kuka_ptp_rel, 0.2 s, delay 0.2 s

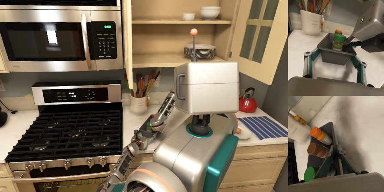R joints 110 37 -139 127 -164 119 138, 488 -408 51, 38 -67 -64, -92 -23 -30, 8. L joints 46 0 -76 76 -98 11 -43, 517 -302 48, 24 -96 -12, -97 -24 0, 112. Torso joints 347. Camera -154 586 875, 56 -71 -43, -78 -63 1

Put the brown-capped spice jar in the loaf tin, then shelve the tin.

R: PTP_REL {A1 4.34, A2 1.06, A3 1.06, A4 1.37, A5 2.65, A6 1.04, A7 -3.20}
R: GRIP(0.0)
L: PTP_REL {A1 -0.21, A2 -0.41, A3 3.75, A4 3.21, A5 -9.68, A6 5.48, A7 6.21}
L: GRIP(98.9)
